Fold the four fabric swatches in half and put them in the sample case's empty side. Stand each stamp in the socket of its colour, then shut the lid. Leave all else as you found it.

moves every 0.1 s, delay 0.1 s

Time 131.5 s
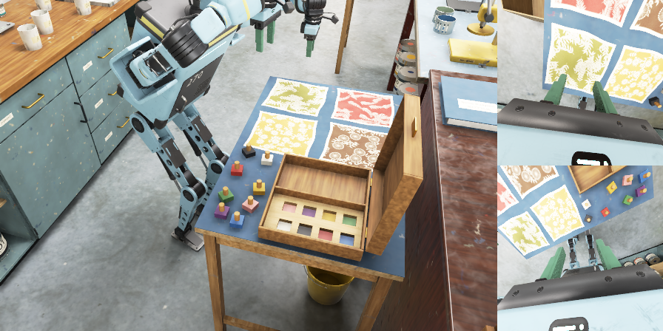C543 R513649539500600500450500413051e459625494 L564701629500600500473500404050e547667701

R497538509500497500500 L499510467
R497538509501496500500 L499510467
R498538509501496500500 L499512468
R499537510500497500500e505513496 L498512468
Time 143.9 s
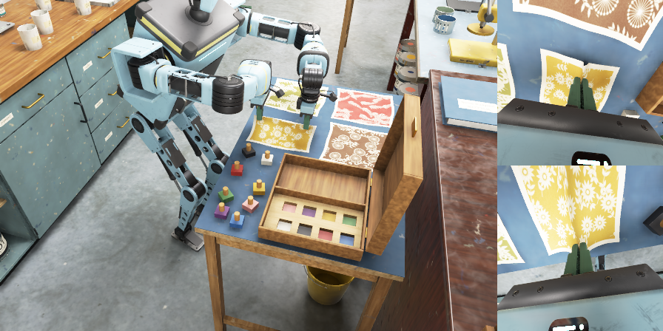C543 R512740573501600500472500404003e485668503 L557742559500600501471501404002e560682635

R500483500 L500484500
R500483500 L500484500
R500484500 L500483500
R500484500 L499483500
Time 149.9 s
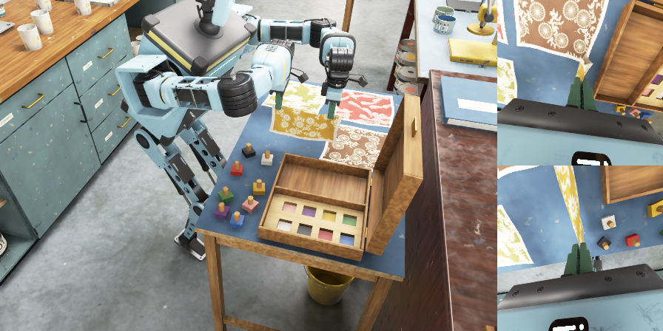C543 R530709539501600500473500404003e497652468 L575711526500600501472501404002e574667599

B541469501
B536473501
B529478501
B522483501
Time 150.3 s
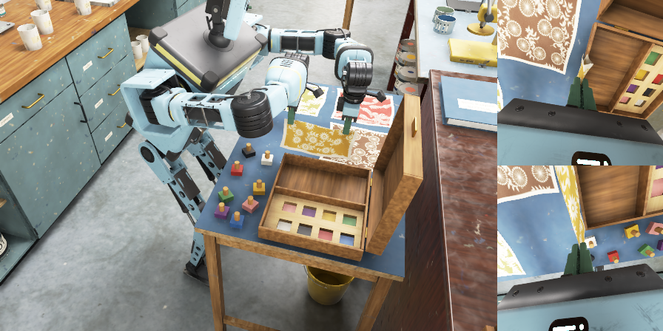C543 R538709521501600500473500404003e503652452 L583711508500600501473501404002e580667584

B514490501
B506496501
hold
hold
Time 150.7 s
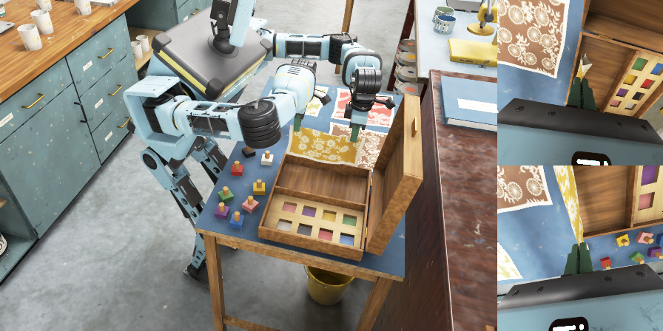C543 R541709514501600500473500404003e507652445 L587711501500600501473501404002e583667576

hold
hold
hold
hold
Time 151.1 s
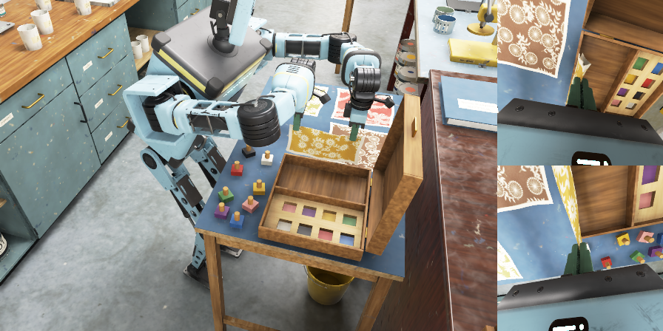C543 R541709514501600500473500404003e507652445 L586711501500600501473501404002e583667577

hold
hold
hold
hold
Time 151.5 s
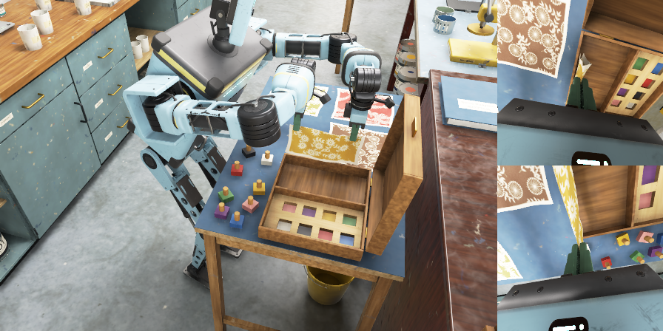C543 R541709514501600500473500404003e507652445 L586711501500600501473501404002e583667577

hold
hold
hold
hold
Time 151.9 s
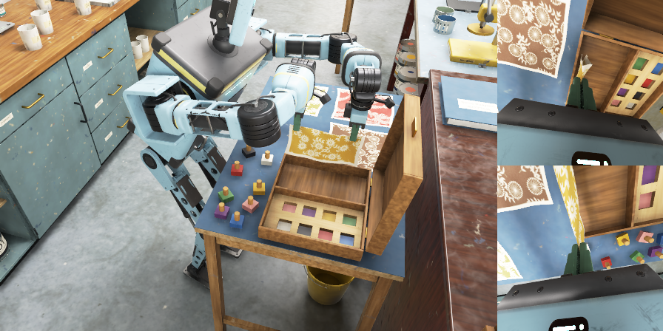C543 R541709514501600500473500404003e507652445 L586711501500600501473501404002e583667577

hold
hold
hold
hold
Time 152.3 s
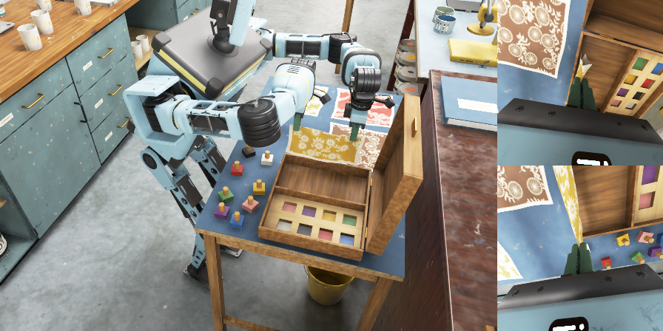C543 R541709514501600500473500404003e507652445 L586711501500600501473501404002e583667577

hold
hold
hold
hold
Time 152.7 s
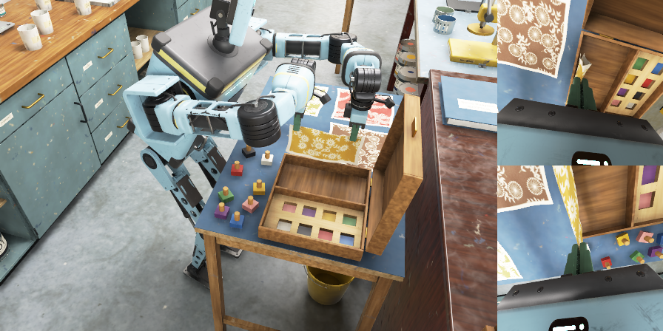C543 R541709514501600500473500404003e507652445 L586711501500600501473501404002e583667577

hold
hold
hold
hold
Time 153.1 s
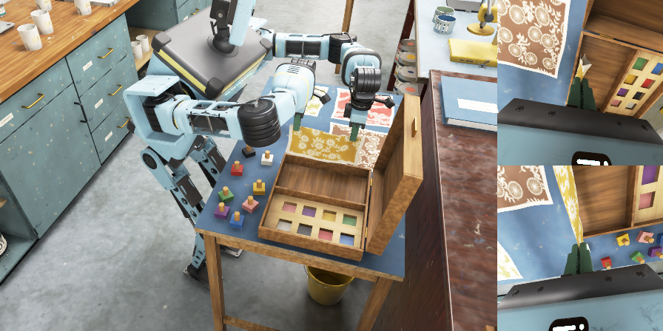C543 R541709514501600500473500404003e507652445 L586711501500600501473501404002e583667577

hold
hold
hold
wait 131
R502501499 L502501498
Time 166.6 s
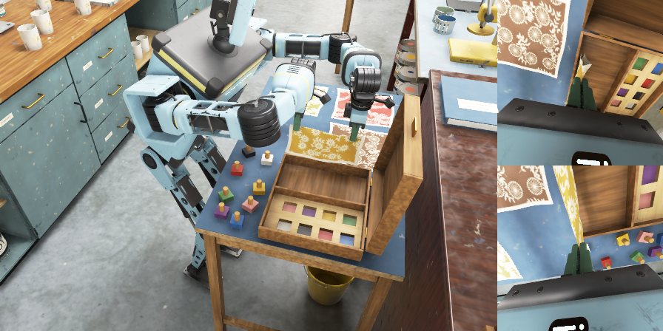C543 R541709514501600500473500404003e507652445 L586711501500600501473501404002e583667577

R505503497 L505502496
R508505495 L508504494
R509506494 L509506494499500500500
R507507496500501500500 L507507495
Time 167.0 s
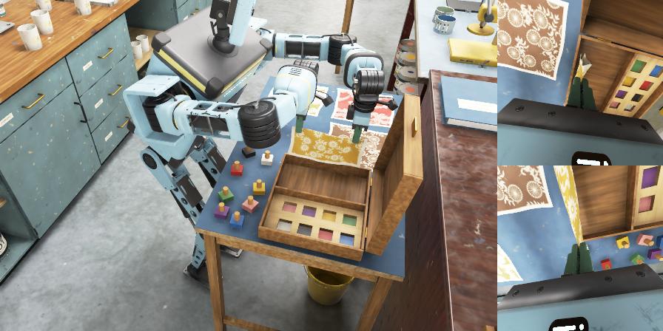C543 R543710513501600500473500404003e507653445 L589712499500600501473501404002e583667575

R504508498 L504508497
R501509499 L501509499
R500510500 L500510500
R500511500 L500511500
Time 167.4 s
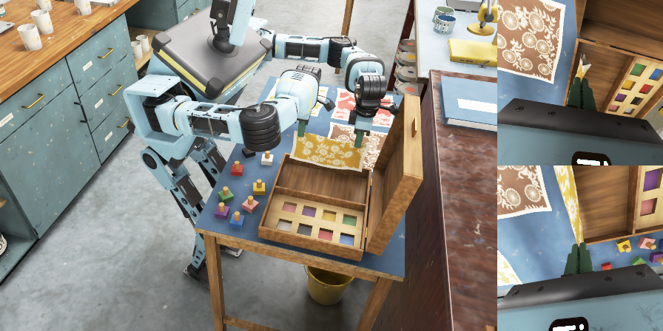C543 R545714512501600500473500404003e507655444 L590716498500600500473500404002e582669574

R500512500 L500513500
R500513500 L500513500
R500513500 L501512500
R499512500 L501512500
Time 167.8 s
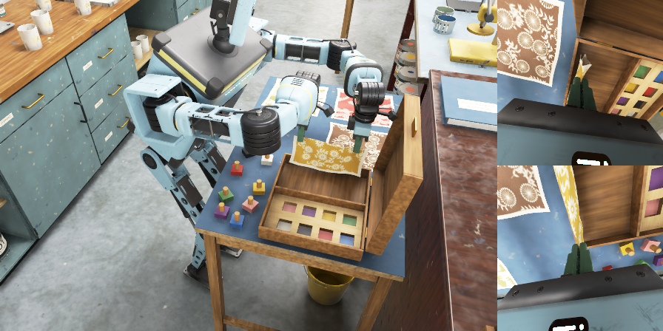C543 R545720512501600500472500404003e508658444 L590721498500600500473500404002e583672574

R499512500501500500500 L500512499
R499511497 L499511497501500500500
R499510494502500500500 L498510494502500499500
R498509493502500500500 L497510493502500499500
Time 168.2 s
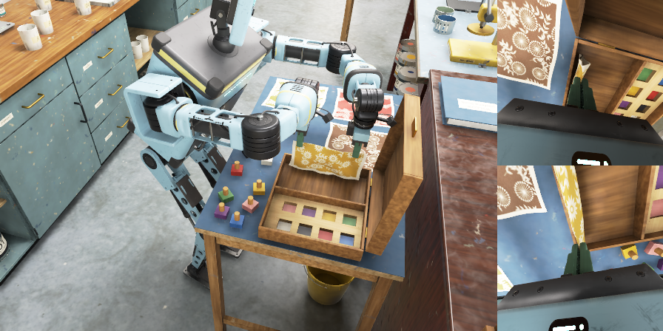C543 R544725511501600501473501404003e508661443 L590726498500600501473501404002e582674574

R498509493502500499500 L497509492502500499500
R498508492502500499500 L498508492502500499500
R497507492502500500500 L497507492502501499500
R497507491502500500500 L497507491502500500500
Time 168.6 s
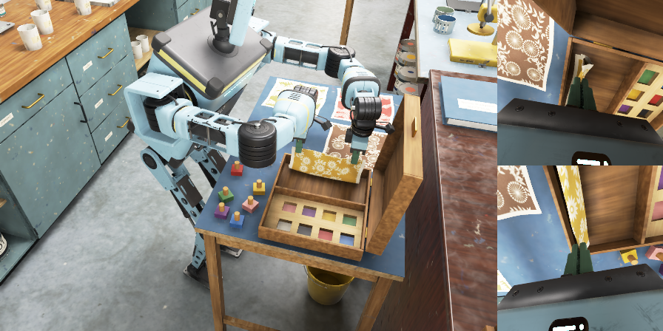C543 R544728508501600504473504404003e506664439 L589730494502600505473505404002e581676569

R497507491503500499500 L497507491502500500500
R498507491503500499500 L498507492502500499500
R498507492502500499500 L498507492502500499500
R498508493502500499500 L497508492502500499500
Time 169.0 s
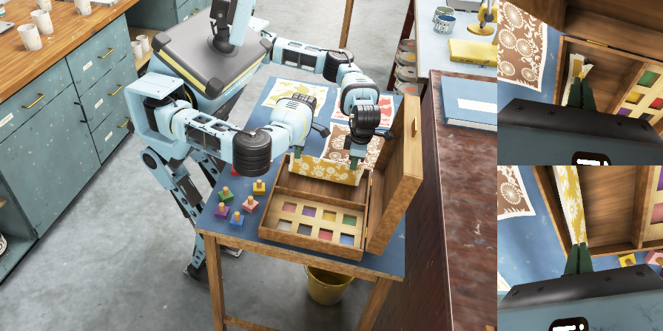C543 R543731504502600508473508404003e502667434 L588733490502600508473508404002e579677563

R497508493502500499500e493503492 L498508492503500499500
R497508492503500500500e492503491 L498508492
R498507492503500500500 L497508492502500499500
R498507493502500500500 L497508493502500499500
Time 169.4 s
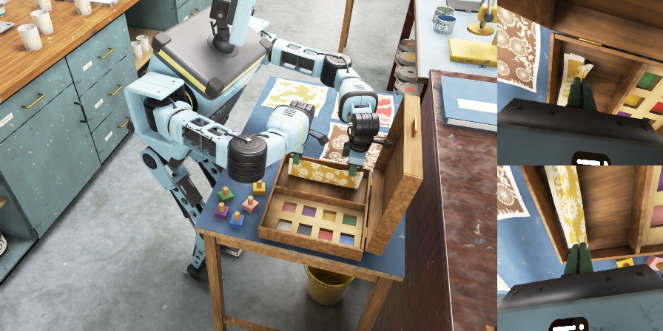C543 R541735500503599512473512405003e498670430 L587737487504599512473512405002e575679556

R498506494502500499500 L498506494502500500500
R499505496 L499505496
R500504497 L499504497501500500500
hold
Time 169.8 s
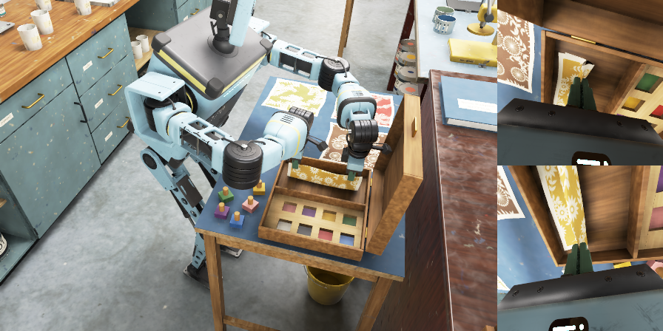C543 R541737498504599514473514405003e496671428 L586739485504599514473514405002e574679553

hold
hold
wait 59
R499501498501500500500 L500501498501500499500
R498503496502500499500 L499503496
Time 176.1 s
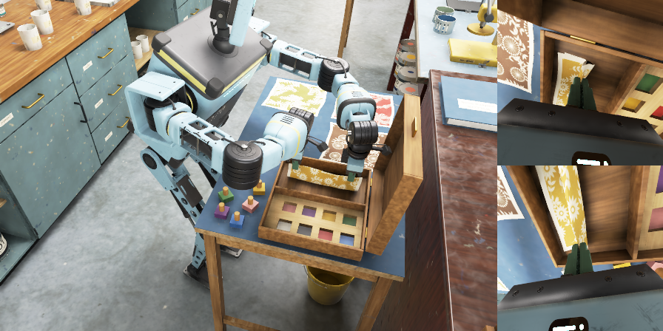C543 R541738498504599514473514405003e496671427 L586739484504599514473514405002e573680553

R498505493502500499500 L498505494502500499500
R497506492502500499500 L498506493
R497507492503500499500 L498507492502500499500
R497508492503500499500 L497507492503500499500
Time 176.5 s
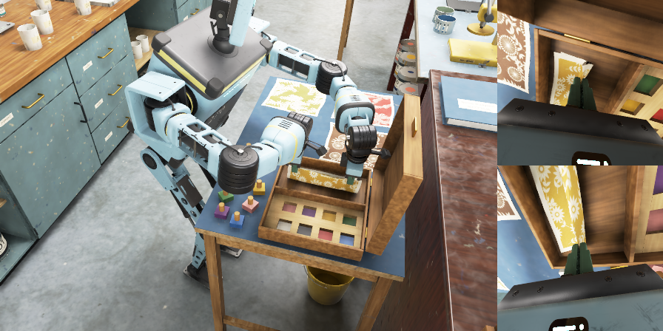C543 R540739495505599516473517405003e493673425 L586741482505599516473517405002e571680549

R498508492503500500500 L497508492503500499500
R498507492502500500500 L498508492502500499500
R498507492502500499500 L498508492502500499500
R497508492502500499500 L498508493502500499500
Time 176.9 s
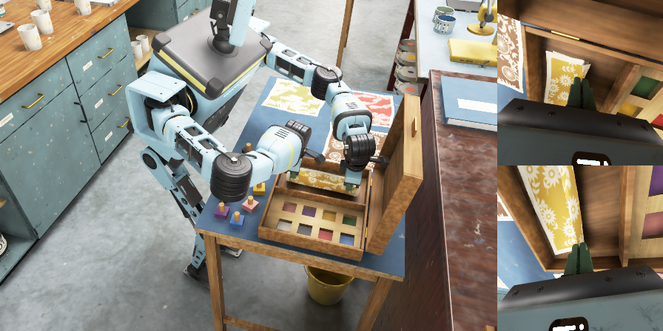C543 R539743492506598520473521406003e489676421 L585745479506598520473521406002e566682542

R497508492502500499500 L497509493
R498508493 L498509493501500500500
R498508494501500500500 L498508493501500500500
R499507494 L498507494
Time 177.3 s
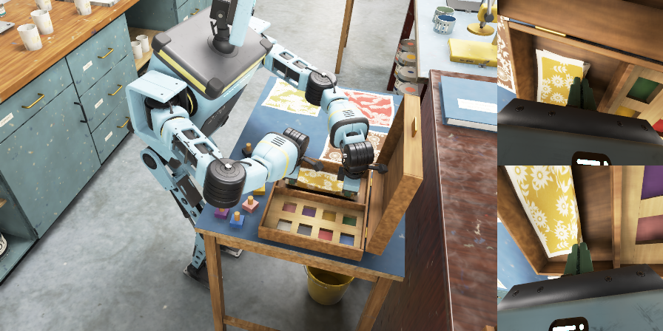C543 R538746488507597523474524406003e485679418 L584748476507597522474523406002e560684537

R499505495 L498505496
R499504497 L500505498501500500500
R500503499 L500503498
hold
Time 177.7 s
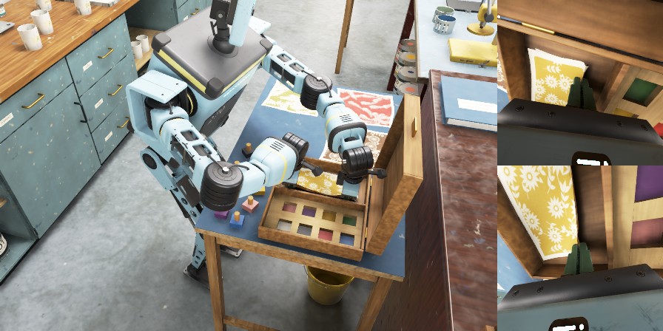C543 R537749486507597523474524407003e483680417 L583750474507597523474524407002e556685533

hold
hold
R500500500501500500514 L501499500500500500514
hold
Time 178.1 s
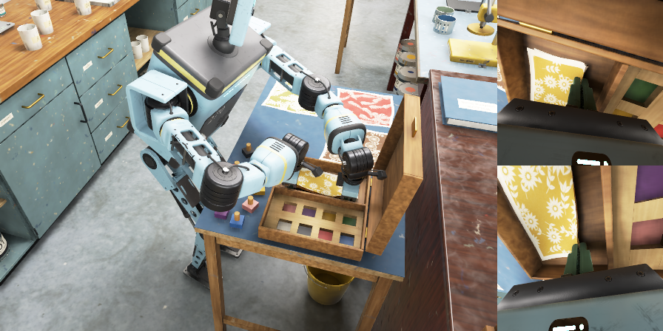C543 R537749486507597523473524407003e483680417 L583751473507597524474525407002e555685532

L500500500
hold
hold
hold
R500498500 L500498500
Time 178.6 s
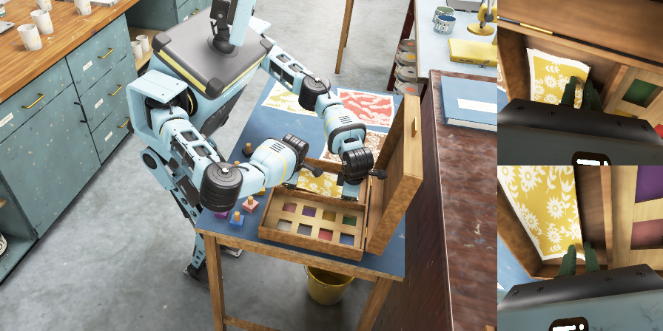C543 R537749486507597524473525407017e483680417 L583751473507597524474525407016e555685532

R500496499 L499496499
R499493498 L499492498
R499490497 L499490497
R499487497 L499487497
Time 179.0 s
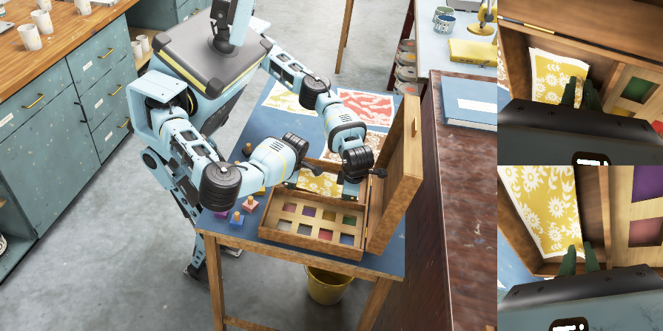C543 R537747486507597524473525407017e483679417 L583748473507597523474525407016e555684532

R499484497 L499485497
R499482497 L499482498
R499480498e497487498 L499480498
R500479498e498485499 L500479499
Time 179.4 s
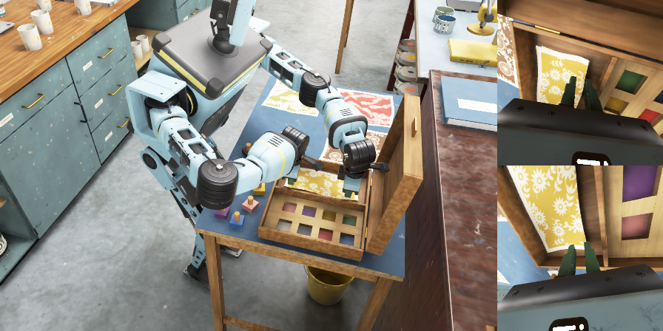C543 R537740484507597524473525407017e481676416 L583741472507597523474524407016e554681531

R500480499 L500480499
R500484500 L500484500
R500488500 L500488500
R500493500 L500493501
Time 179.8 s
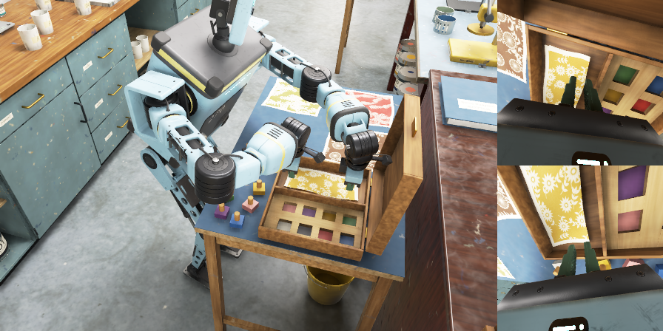C543 R537731484507597524473525407017e480670415 L583733471507597523474524407016e555675531

R500497500 L500497500
hold
hold
hold
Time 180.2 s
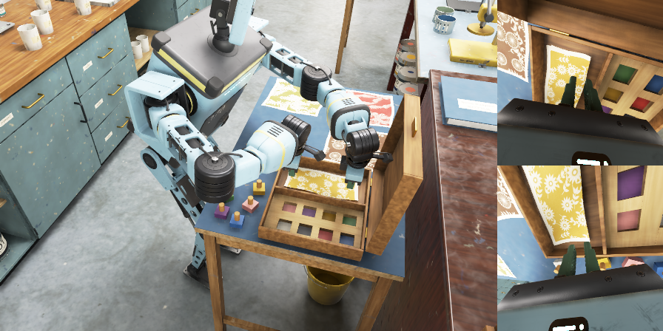C543 R537730484507597524473525407017e480670415 L583732471507597523474524407016e555675531

B499502500
B498506500
B497511500
B496517499
B494523499
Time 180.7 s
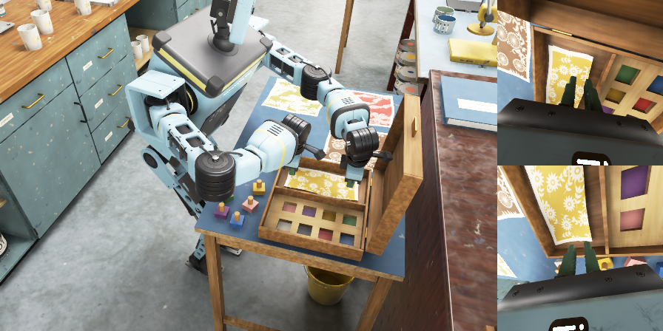C543 R537730486507597524474525407017e481670418 L583732473507597524474525407016e555675534

B492527499
B491530499
B491533499
B491535499
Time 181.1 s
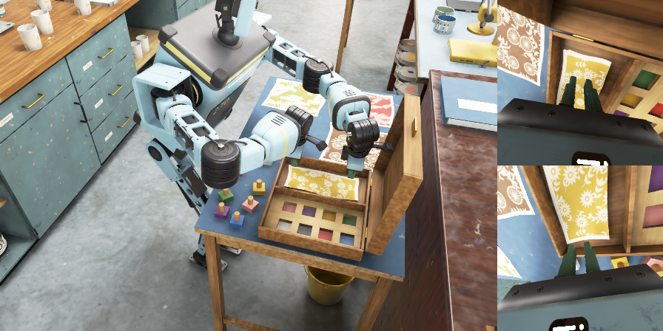C543 R540730497507597524473525407017e483670429 L586732484507597524474525407016e558675545

R501500501 B490535499
B490535499
B491533499
B492531499
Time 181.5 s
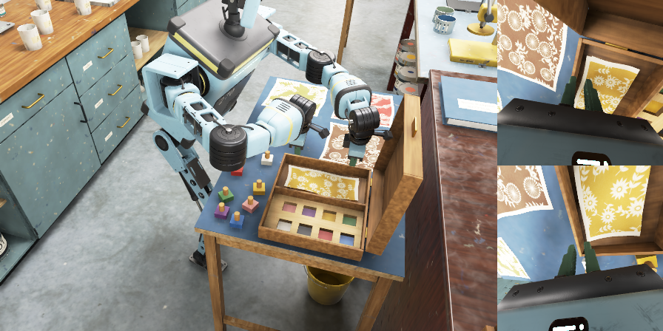C543 R544730513507597524473525407017e487670444 L590732500507597523473524407016e562675560

B493527499
B493523499
B495518499
B497512499
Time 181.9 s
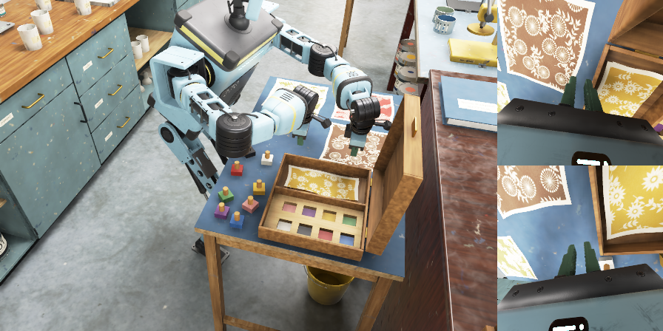C543 R548730525507597524473525407017e490670457 L593732512507597523473524407016e566675572

B498506500
hold
hold
hold
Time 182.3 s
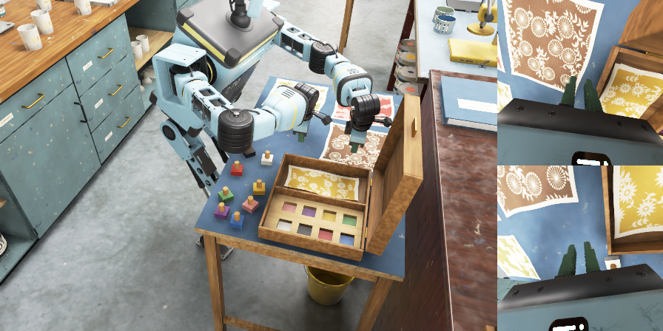C543 R548730528507597524473525407017e491670460 L594732515507597523473524407016e567675575

hold
hold
R502500507499500500534 L502499506499500500534
R505500514498500501500 L505499513498500501500
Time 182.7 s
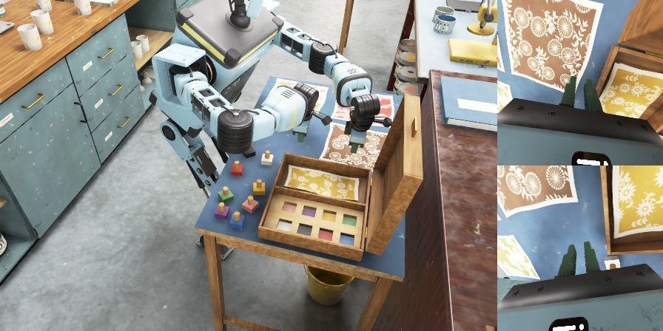C543 R548730528507597524473525407017e491670460 L594732515507597523473524407016e567675575

R509500521496500501500 L510498521496500501500
R511500525495500501500 L512498525495500502500
R513499526494500502500 L513498526495500502500
R514499524494501502500 L513499523495501502500
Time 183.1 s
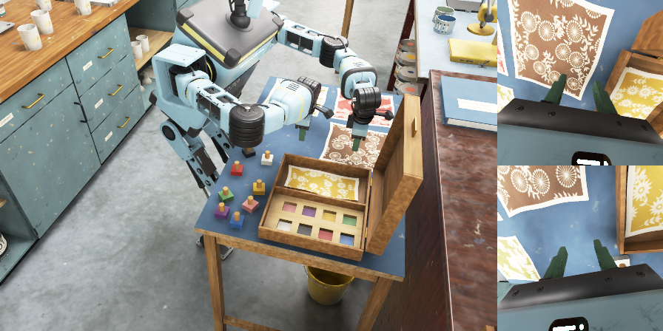C543 R551730536506598519472520406051e500669466 L597731523506598518472519406050e580674588

R514500521495501501500 L513500520495501502500
R514501518495500501500 L514500517495500502500
R514501515495500501500e520494523 L514501514495500502500
R515502514496500501500e517496521 L514502512496500501500
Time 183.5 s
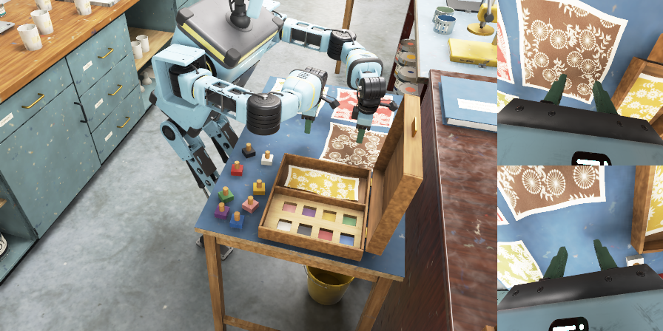C543 R558730546503599511471511405051e512667477 L603731532503599511471511405050e589675602

R517504512497501501500e515500520 L516505510498501501500
R519507510498501501500e514501520 L519507508498501501500
R521511508498501500500e513505519 L521511506498501501500
R523514507498501500500 L523514505498501500500
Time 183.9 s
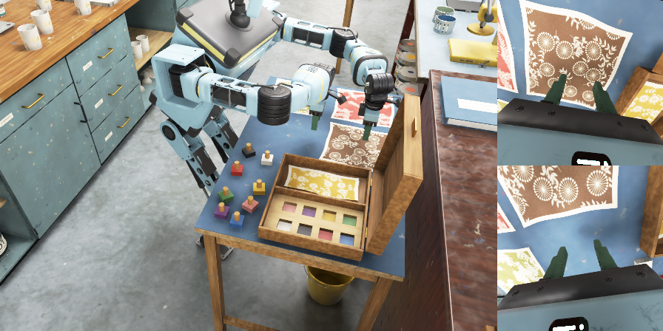C543 R565732551501600506470506405051e519666487 L610733537502600506470506405050e591676608

R525516504498500501500 L525517503498500500500
R526517502498500500500 L525518501498500501500
R524517501498501500500 L523518499498501501500
R521515499498501500500 L521516497498501500500
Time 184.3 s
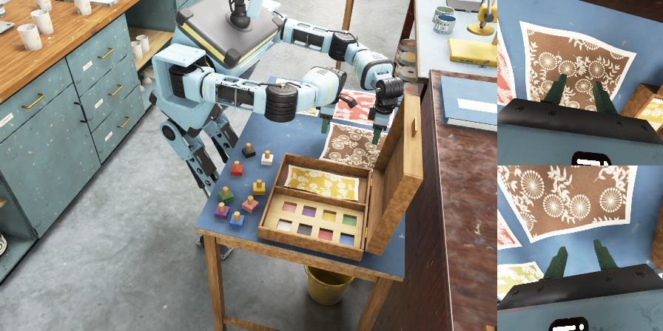C543 R576739554500600503469502405051e525671496 L621740538500600503469503405050e591680607

R516512498 L516513497
R511508498499500500500 L511509497499500500500
R506504499
L501501499
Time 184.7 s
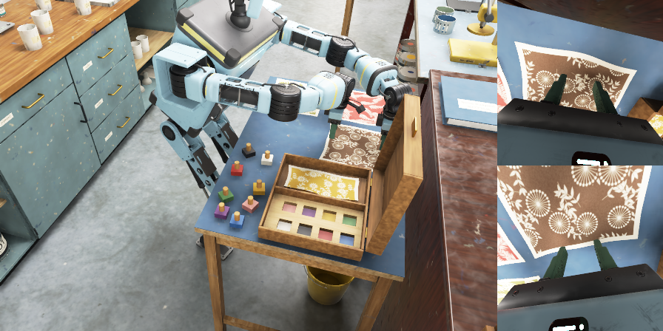C543 R583744553499600500469500405051e527674502 L628746537500600501468501405050e588683602

hold
L500500500
R500500500
R500502500 L501503501
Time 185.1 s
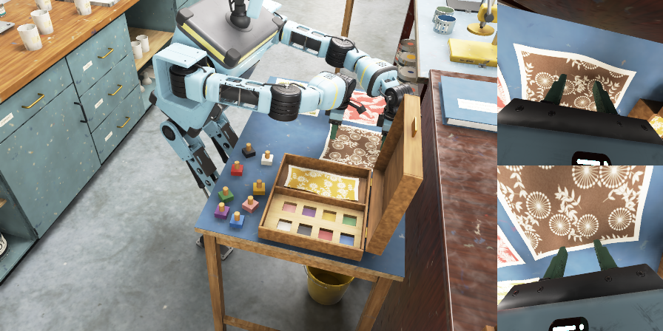C543 R583744553500600500469500405051e527675502 L628746537500600501468501405050e588683602

R500505500 L500506500
R500509499 L500510500
R500512499500500499500 L500511501
R500512499 L500511501
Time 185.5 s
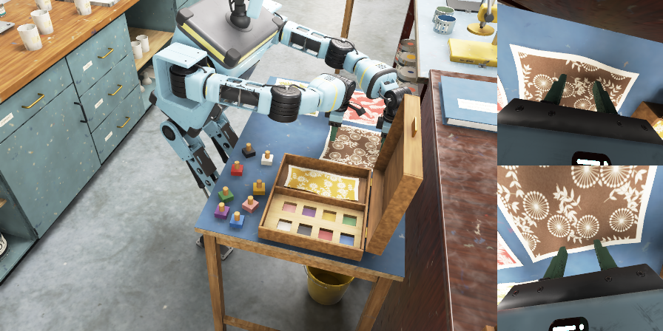C543 R583747553500600500469500405051e527676503 L628749537500600501468501405050e587684601

R499509499 L500510501
R499507499 L500508500
R500505499 L501505500500500499500
R500503499 L500502500
